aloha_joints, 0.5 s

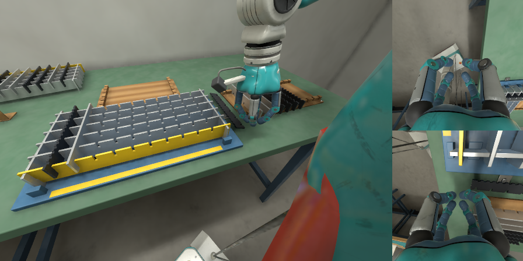R joints 40 82 -67 138 -106 79 -44, 226 -339 56, -19 -4 -98, 34 -94 -3, 13, tips 0 -13 123, 13 0 123, 0 13 123, -13 0 123. L joints 86 87 -95 120 -84 69 61, 381 373 165, 0 0 -100, 97 24 0, 27, tips 0 20 123, 20 0 123, 0 -20 123, -20 0 123. Torso joints 531. Base. Head -44 44. Camera 135 -57 268, 52 -50 -69, -70 -72 0
[1.495, 1.525, -1.661, 2.087, -1.472, 1.211, 1.064, 0.22, 0.000, 0.020, 0.123, 0.020, 0.000, 0.123, 0.000, -0.020, 0.123, -0.020, 0.000, 0.123, 0.691, 1.433, -1.178, 2.416, -1.848, 1.374, -0.766, 0.10, 0.000, -0.013, 0.123, 0.013, 0.000, 0.123, 0.000, 0.013, 0.123, -0.013, 0.000, 0.123, 0.531, 0.000, 0.000, 0.000, -0.769, 0.767]

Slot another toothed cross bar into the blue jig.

[1.494, 1.525, -1.661, 2.087, -1.472, 1.211, 1.064, 0.22, 0.000, 0.021, 0.123, 0.020, 0.000, 0.123, 0.000, -0.020, 0.123, -0.020, 0.000, 0.124, 0.640, 1.383, -1.214, 2.366, -1.935, 1.345, -0.768, 0.10, 0.000, -0.013, 0.123, 0.014, 0.000, 0.123, 0.000, 0.013, 0.123, -0.013, 0.000, 0.123, 0.531, 0.000, 0.000, 0.000, -0.769, 0.767]
